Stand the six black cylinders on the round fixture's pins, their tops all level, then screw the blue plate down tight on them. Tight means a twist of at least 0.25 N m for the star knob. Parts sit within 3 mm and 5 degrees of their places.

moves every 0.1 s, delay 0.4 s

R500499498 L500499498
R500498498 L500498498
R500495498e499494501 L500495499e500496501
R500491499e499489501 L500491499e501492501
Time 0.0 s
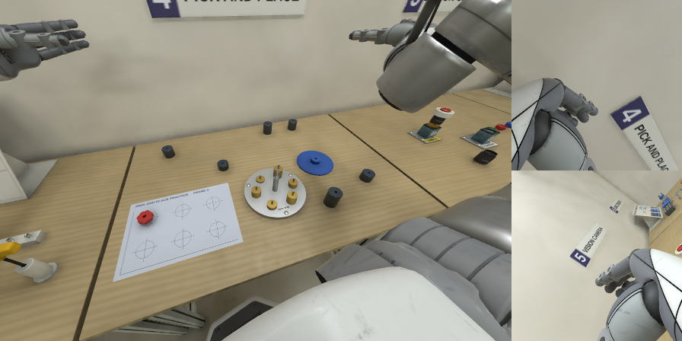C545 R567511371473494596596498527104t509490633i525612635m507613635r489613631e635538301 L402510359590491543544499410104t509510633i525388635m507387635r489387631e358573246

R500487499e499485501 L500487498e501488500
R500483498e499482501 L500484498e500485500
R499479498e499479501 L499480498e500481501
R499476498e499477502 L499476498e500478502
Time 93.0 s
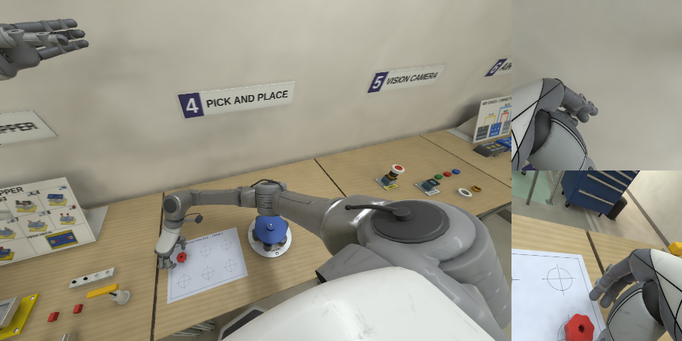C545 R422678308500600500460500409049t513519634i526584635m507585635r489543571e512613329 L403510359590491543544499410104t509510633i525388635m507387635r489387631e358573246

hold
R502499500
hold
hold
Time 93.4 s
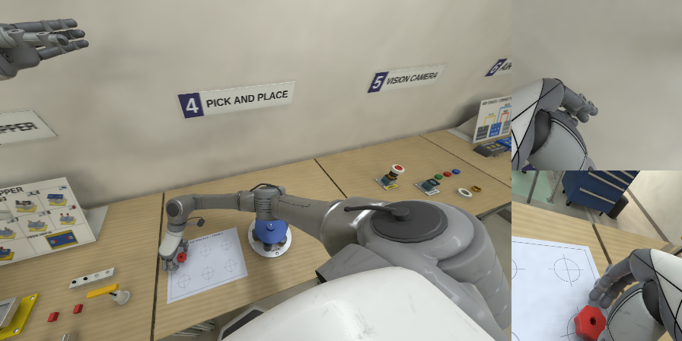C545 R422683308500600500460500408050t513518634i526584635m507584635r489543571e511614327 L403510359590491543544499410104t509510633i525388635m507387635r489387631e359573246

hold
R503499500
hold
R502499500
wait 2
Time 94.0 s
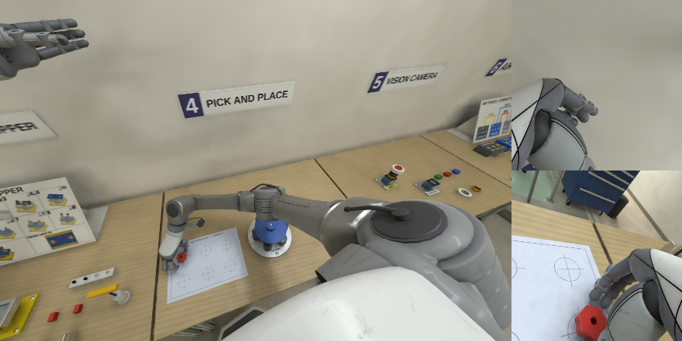C545 R422683308500600500460500409050t513518634i526584635m507584635r489543571e511614327 L403510359590491543544499410104t509510633i525388635m507387635r489387631e359573246

Rt500503500i500497500m500497500
Rt501504500i500495500m500496500
Rt501504500i500495500m500496500
Rt501504500i500495500m500496500
Ri500495500m500496500
Rt501503500i500495500m500496500
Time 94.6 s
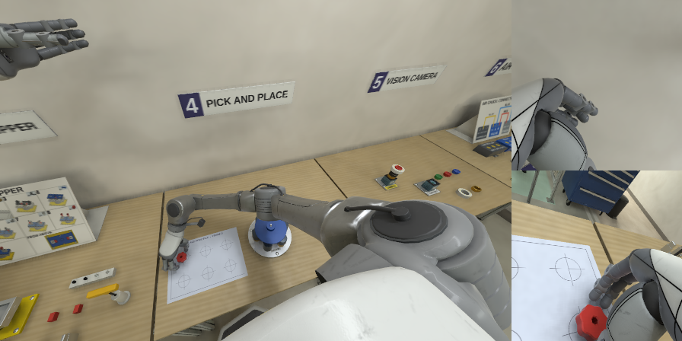C545 R423683308500600500460500409047t513519634i526583635m507582635r489543571e512614327 L403510359590491543544499410104t509510633i525388635m507387635r489387631e359573246

Rt501503500i500495500m500496500
Rt500499500i500501500m500496501
Rt500505499i500498499m500499500
Rt501516497i499492498m500495498r500501498
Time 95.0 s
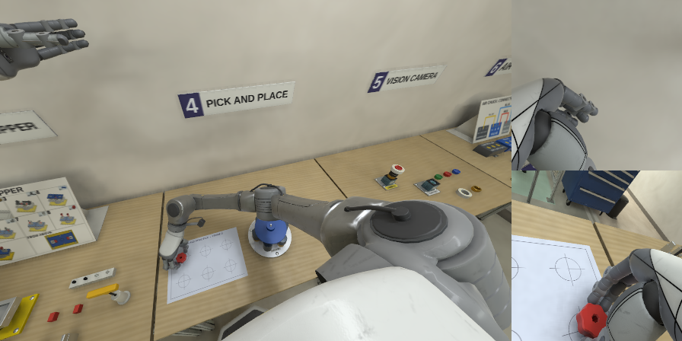C545 R423683308500600500460500409037t514523634i526576635m507577635r489543571e512614327 L403510359590491543544499410104t509510633i525388635m507387635r489387631e359573246

Rt502526493i499487497m500491496r500500497
Rt502524494m500490496r500500497
R502498500t502525493i498486497m499488496r500500497
R502496500t502525493r500500497
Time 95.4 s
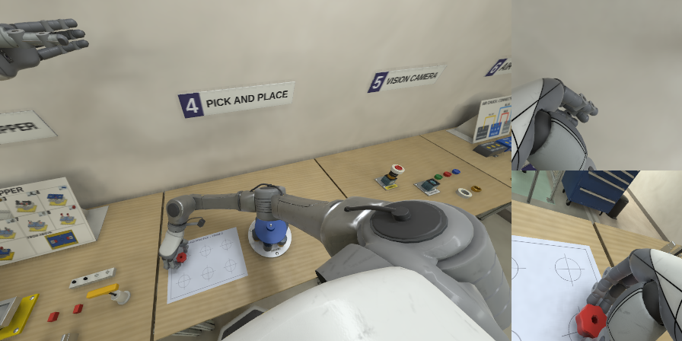C545 R423683308500600500460500409035t514523634i526575635m507575635r489543571e511614328 L403510359590491543544499410104t509510633i525388635m507387635r489387631e359573246

R501491500t502526493r500500497
R501485499t502526492i498486496r500501497
R501480499t502527492r500501497
R501477499t502527492i498485496m500488496r500501497
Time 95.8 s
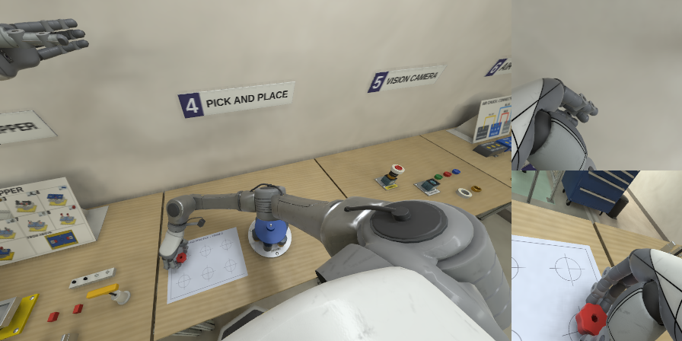C545 R423683309500600500460500409032t514526634i526574635m507574635r489544567e512614328 L403510359590491543544499410104t509510633i525388635m507387635r489387631e359573246

R501478500t502528492
R502483500t502528492r500501498
R501489499t502528491
R501494499t502528491r500502499
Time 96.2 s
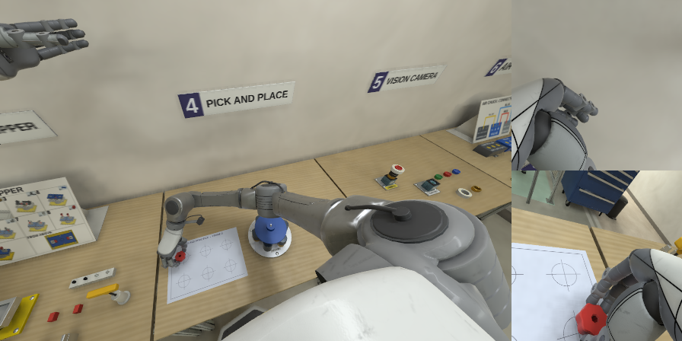C545 R423677308500600500460500409032t514526634i526574636m506574635r489545563e513611331 L403510359590491543544499410104t509510633i525388635m507387635r489387631e359573246

Rt502528491
Rt502528491
Rt502527491m500487495
R504499501500499500500t502527491
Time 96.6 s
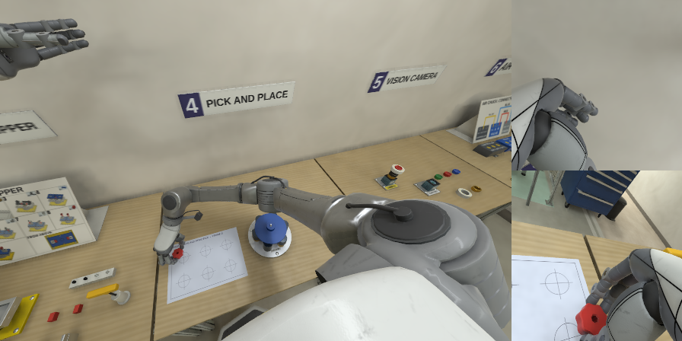C545 R423671308500600500460500409032t514526634i526574636m506574635r489546560e513610332 L403510359590491543544499410104t509510633i525388635m507387635r489387631e358573246

R509497502500496500500t502527491
R516496503500493500500t502527492
R522495505500489500500t502527492
R529493507500486500500t502527492
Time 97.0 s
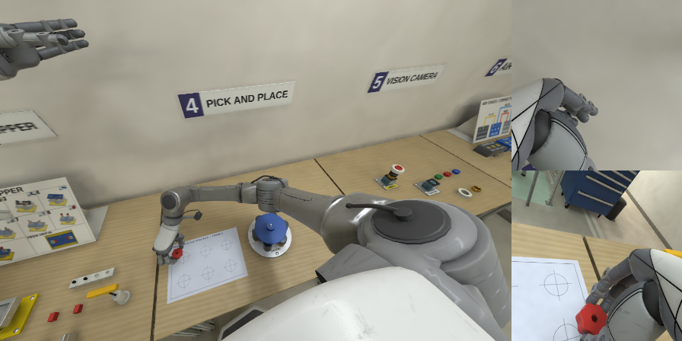C545 R423671309500600500460500408032t515526634i526574636m507574635r489547560e513610333 L403510359590491543544499410104t509510633i525388635m507387635r489387631e359573246

R535491510500483500500t502527492
R538491510500481500500t502527492
R539491510500480499500t502527492e516495509
R540491510499480499500t502527492e516494509
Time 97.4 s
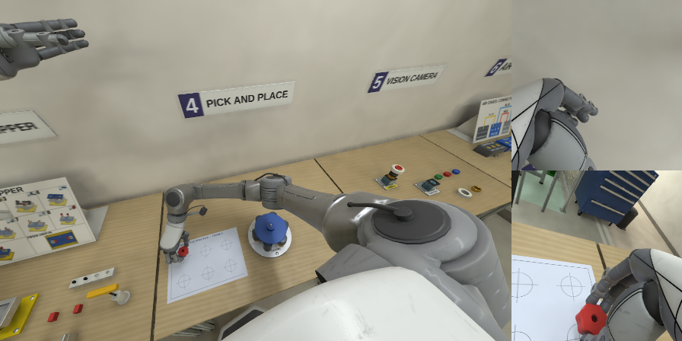C545 R431669311500600500474500403032t515526634i526574636m507574635r489547560e518608336 L403510359590491543544499410104t509510633i525388635m507387635r489387631e359573246

R540492510499480499500t502527492
R539492511500481499500t502527492
R539491510500481499500t502527492
R539491510500480499500t502527492
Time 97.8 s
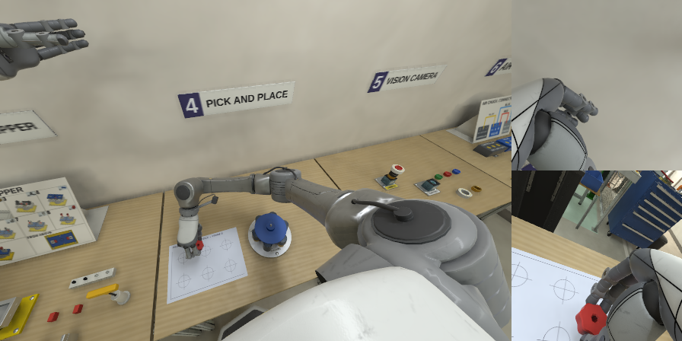C545 R447665315500600500501500400032t515526634i526574636m507574635r489547560e526606340 L403510358590491543544499410104t509510633i525388635m507387635r489387631e358573246

R540491510500480499500t502527492
R540491510500480499500t502527492
R539491510499480499500t502527492
R539492510499480499500t502527492i497484495
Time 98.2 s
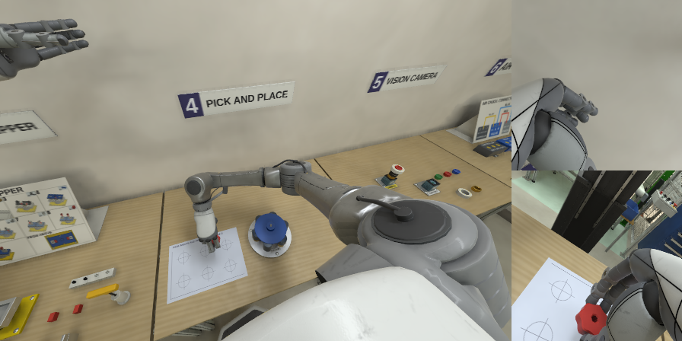C545 R463662320499600500529500404032t515526634i526574636m507574635r489547560e535601345 L403510358590491543544499410104t509510633i525388635m507387635r489387631e358573245

R539491510500481499500t502527492e517476513
R539491510500481499500t502527492e516470515
R539491511500480499500t502528492e515467515
R539492510500480499500t502528492i498485496e517472511
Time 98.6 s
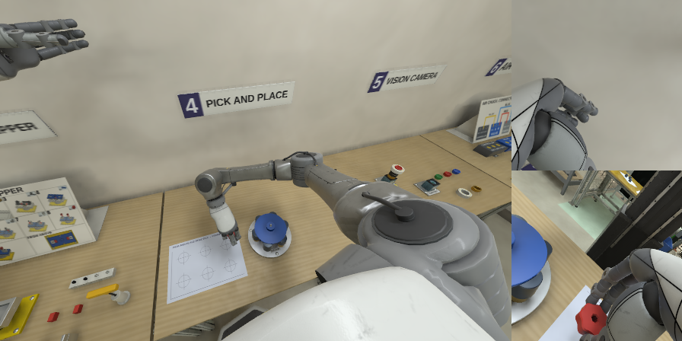C545 R479659324499600500555500416032t515526634i526574636m507574635r489547560e544596349 L403510358590491543544499410104t509510633i525388635m507387635r489387631e358573245

R539491510500480499500t502528492e519475508
R537492509500482499500t502528492e517472508
R534494509500484499500t502528492e515475506
R529497508500486499500t502528492e514483503
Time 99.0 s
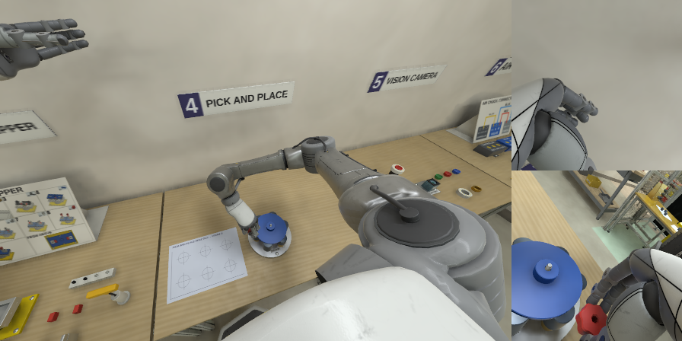C545 R497655329500600500578500438032t514525634i526574635m507574635r489547560e552583355 L403510359590491543544499410104t509510633i525388635m507387635r489387631e358573245

R524500506500488499500t502528492
R517502504500491499500t502528491
R510504502500494500500t501528491
R504504500500496500500t501528491
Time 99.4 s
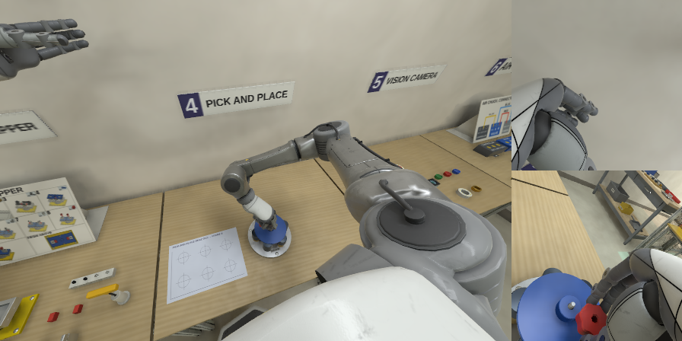C545 R510653333500600500590500457032t514525634i526574635m507574635r489547560e559574357 L403510359590491543544499410104t509510633i525388635m507387635r489387631e358573245

Rt501528492
Rt501527492
R501499499t501527491
Rt501528491
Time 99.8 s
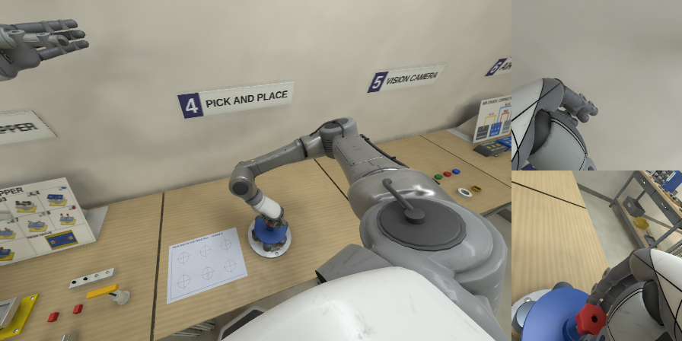C545 R513655334500600500593500464032t514526634i526574636m507574635r489547560e562573357 L403511359590491543544499410104t509510633i525388635m507387635r489387631e358573245

Rt501528492e494493503
Rt501527492e486480507
R500499499t501527492e480470509
Rt501528492e477468508
Rt501528492e474466507
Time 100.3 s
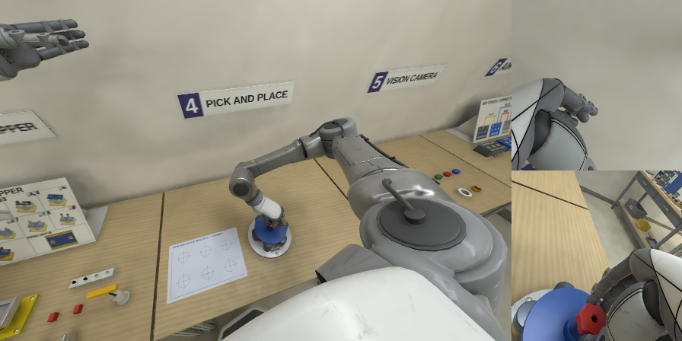C545 R513655334500600500594500465032t514526634i526574636m507574635r489547560e561572357 L403510359590491543544499410104t509510633i525388635m507387635r489387631e358573245

R500499499t501528491e472468505
Rt501528491e472467504
Rt501528491e472470502
R501500499t501527492
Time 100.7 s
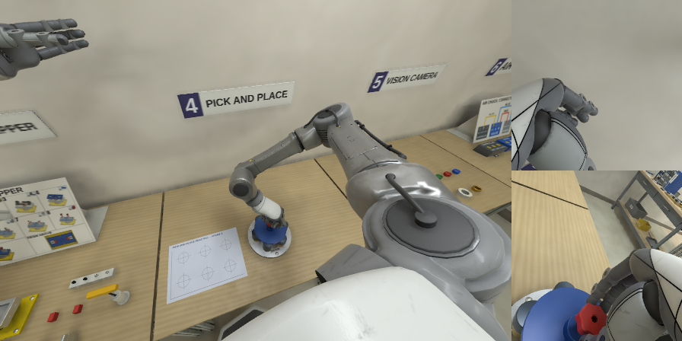C545 R513655334500600500594500465032t514525634i526574636m507574635r489547560e553558361 L403510359590491543544499410104t509510633i525388635m507387635r489387631e358573245

R502502500t501527492
R504506498t501527492
R502504499t501527492
R501503499t501527492
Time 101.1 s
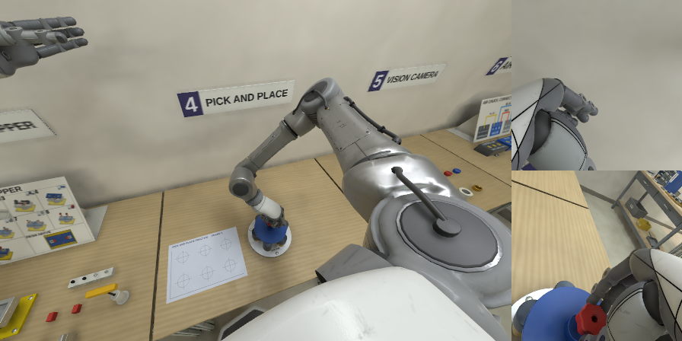C545 R513655334500600500594500465032t514526634i526574636m507574635r489547560e543546362 L403510359590491543544499410104t509510633i525388635m507387635r489387631e358572246

R500503499t501527492
R500503499t501527492
R501502499500501500500t501527492
R501501499500516500500t501527492
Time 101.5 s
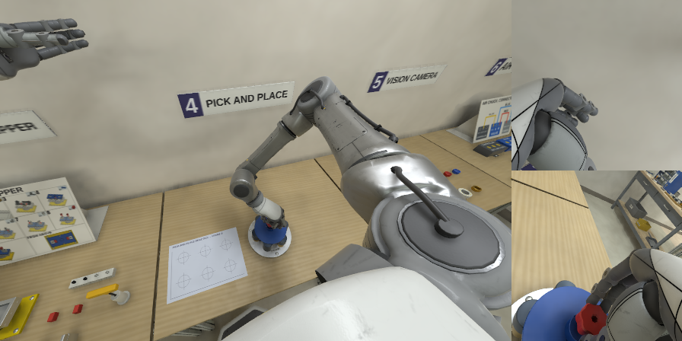C545 R514657334500600500594500465032t514526634i526574636m507574635r489547560e543548362 L403510358590491543544499410104t509510633i525388635m507387635r489387631e358573245

R501500499500537500500t501527491
R501500499500550501500t500527491
R501500499501553501500t500527492
R501499500501554501500t500527492e546504493
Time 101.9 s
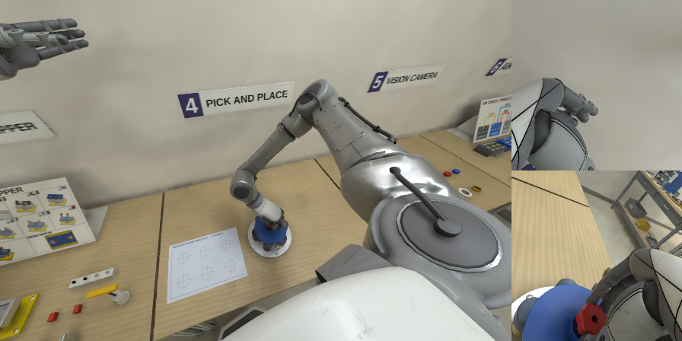C545 R514658334501600500593499462032t514526634i526574636m507574635r489547560e545550362 L403510359590491543544499410104t509510633i525388635m507387635r489387631e358573246

R501499500500555501500t500527492
R501500500500554501500t500527492
R502500500500554501500t500527492
R502499500501554501500t500527492
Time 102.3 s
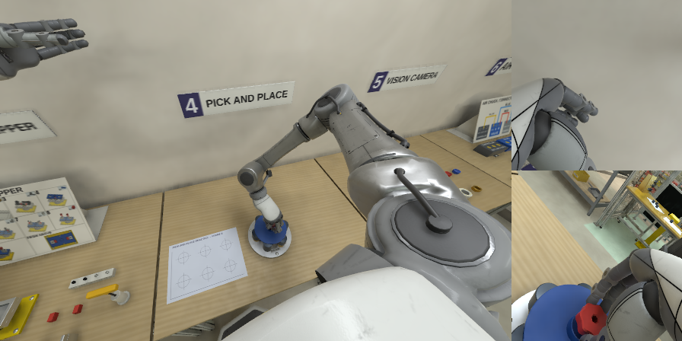C545 R514658333501600500546500411032t514525634i526574636m507574635r489547560e563552360 L403510358590491543544499410104t509510633i525388635m507387635r489387631e358573245

R502499499501554501500t500527492
R502500499501554501500t500527492
R502500500501555501500t500527492
R502499499501555501500t500527492
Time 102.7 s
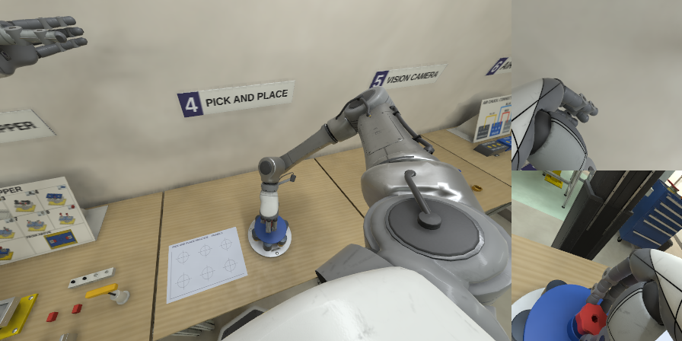C545 R514658334501600500470500405032t514526634i526574636m507574635r489547560e584552353 L403509359590491543544499410104t509510633i525388635m507387635r489387631e358572246

R501499499501555501500t500527492i498484495
R501499499501554501500t500527492e502491498
R500499499501554501500t500527492
R502499499501554500500t500528492i498486496m500489496
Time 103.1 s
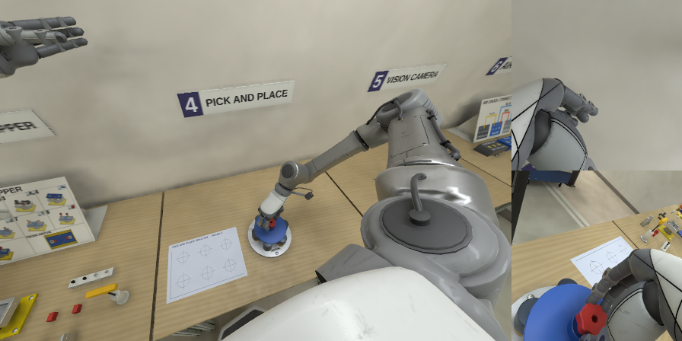C545 R513658334501600500411501454032t515526634i526574636m507574635r489547560e598549346 L403509359590491543544499410104t509510633i525388635m507387635r489387631e358572246

R502499498501554500500t500528491
R501500498501554499500t500528492i497485496
R501499498501555499500t500528492e478545508
R501499498502554499500t500528492
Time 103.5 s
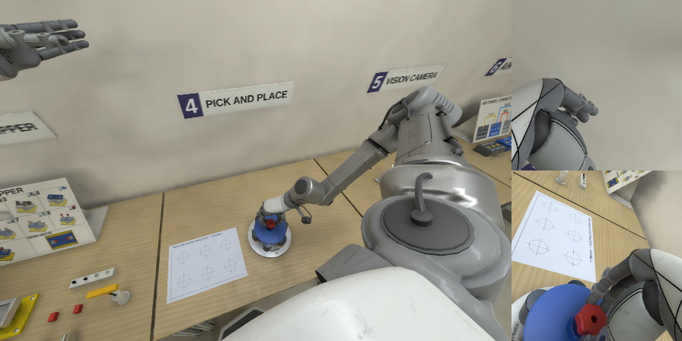C545 R513659334500600499405500530032t514525634i526573635m507573635r489547560e599551345 L403511359590491543544499410104t509510633i525388635m507387635r489387631e358573246

R501500498502554499500t500528492e464549509
R501500498501554498500t500528491
R500499498501553498500t500528491e462544503
R501499498501538498500t500528491
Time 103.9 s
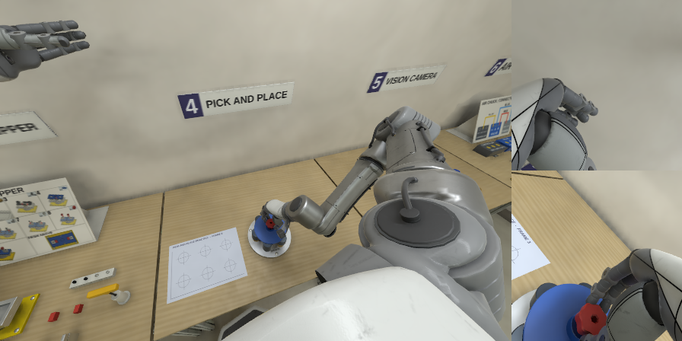C545 R514659334499600498454501589032t514525634i526574635m507574635r489547560e592567347 L403510359590491543544499410104t509510633i525388635m507387635r489387631e358573246

R501499498501517499500t501528492
Rt500528492
Rt501528492
Rt500526492i498487496m499490496
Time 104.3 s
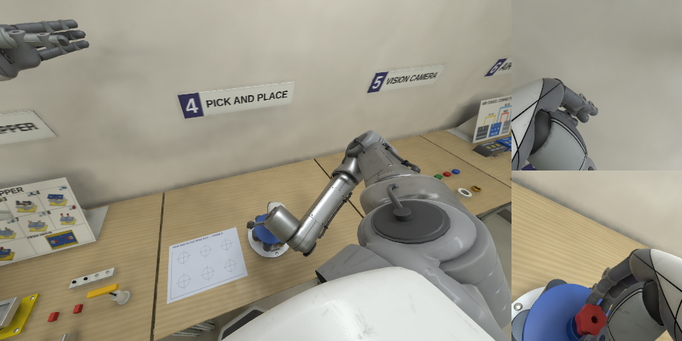C545 R514659334499600499527501596032t514525634i526573635m507573635r489547560e580584348 L403510359590491543544499410104t509510633i525388635m507387635r489387631e358573246

Rt500512498i499494499m500495499
Rt500499500i499500500m501500500
Ri500501500m500501500
hold
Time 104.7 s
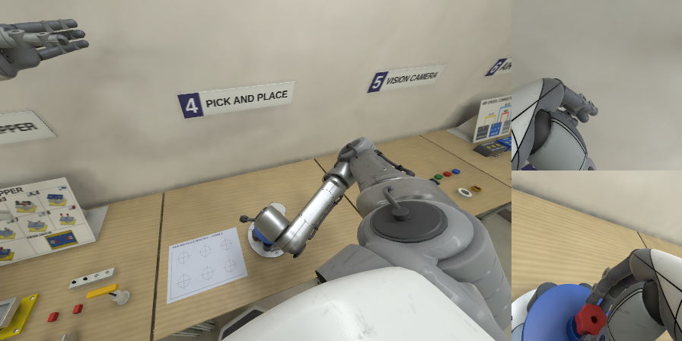C545 R514659334500600500535500594033t514524634i526574636m507574635r489547560e580585348 L403510359590491543544499410104t509510633i525388635m507387635r489387631e358573246

Rt500500499i500501500m500501500
Rt500499500i500502500m500502500
Rt499495500i500506500m500505500r500499502
Rt499497500i499505500r500498505
Rt500499500r500499506
Rr500499506
R499499500500501500500t500499500i500501500m499502500r500499505
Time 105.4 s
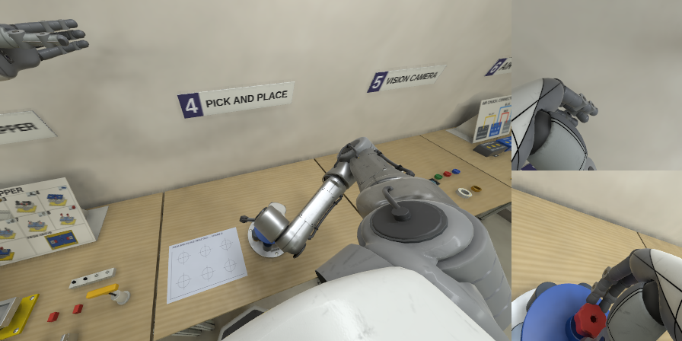C545 R514659334500600500535500594039t514522634i526577636m508576635r489547560e579585348 L403510359590491543544499410104t509510633i525388635m507387635r489387631e358573246

R499499500500500500500t500499500r500498504
R499499500500484500500r500499503e505485504
R500499500500463500500
R501498500500450500500e529458501
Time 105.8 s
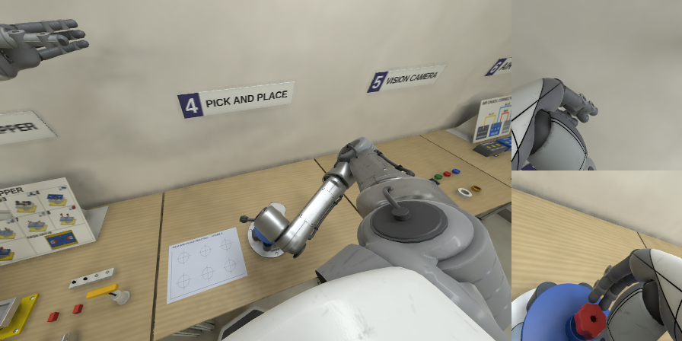C545 R514659334500600500535500594045t514520634i525581636m507580635r489545568e579585348 L403510359590491543544499410104t509510633i525388635m507387635r489387631e358573246

R501499499500446501500
R501499499499445501500e535452492
R502499499499445501500e531450491
R501498499499444501500
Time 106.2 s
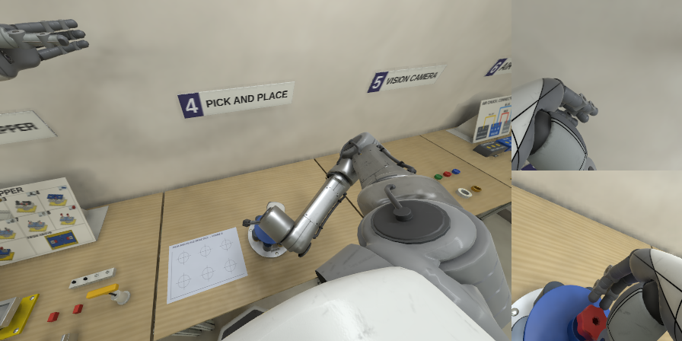C545 R513659334501600500502500600047t513519634i525582636m506582635r489544571e585575349 L403511359590491543544499410104t509510633i525388635m507387635r489387631e358573246

R501498499499444501500
R501498499499445501500e509469496
R502499499498445501500
R501499499498445500500
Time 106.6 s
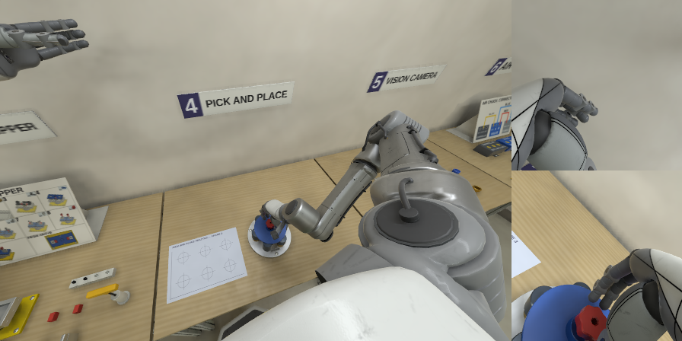C545 R513659334501600501431500572047t513519634i525582636m506582635r489544571e597557346 L403510359590491543544499410104t509510633i525388635m507387635r489387631e358573246

R501498500499445499500
R501498500499445499500
R501499500499445499500
R500499499498445500500
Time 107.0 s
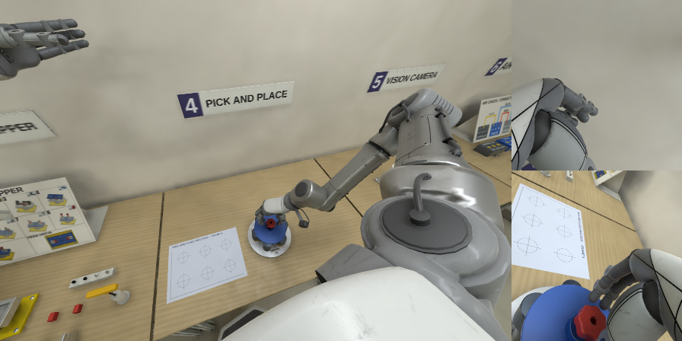C545 R513658334500600501400500501047t513519634i525582636m506582635r489544571e599548345 L403510359590491544544499410104t509510633i525388635m507387635r489387631e358573246

R499499499499445499500
R499499499499446499500
R499499499500445499500
R499499499500445499500e442501518
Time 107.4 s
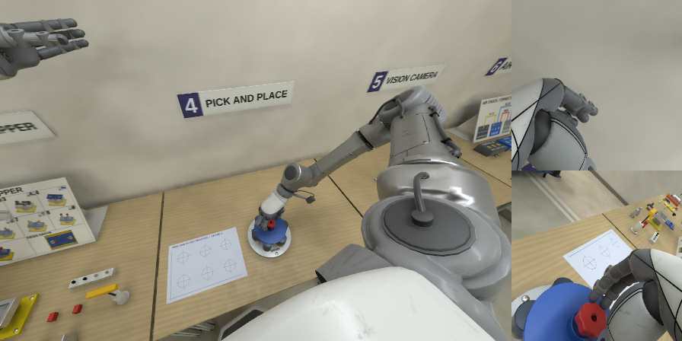C545 R513658334499600501437500423047t513519634i525582636m506582635r489544571e589550351 L403510359590491544544499410104t509510633i525388635m507387635r489387631e358573246

R499499499500445498500
R499498499500445498500
R500499499501445498500
R500499499501445499500e444493505
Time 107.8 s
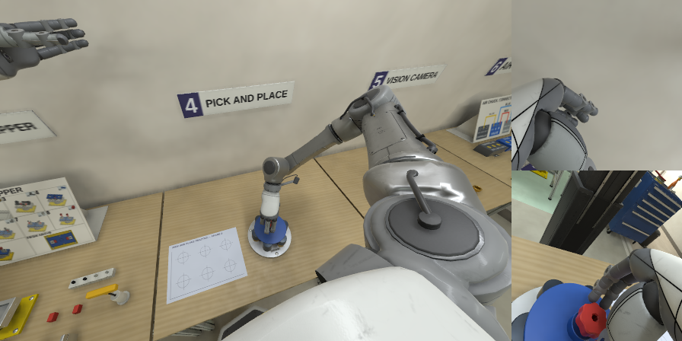C545 R514659334498600500510500400047t513519634i525582636m506582635r489544571e570551358 L403510359590491544544499410104t509510633i525388635m507387635r489387631e358573245

R500499499501445499500
R500498499501445499500
R500498499501445499500
R500499499501445499500
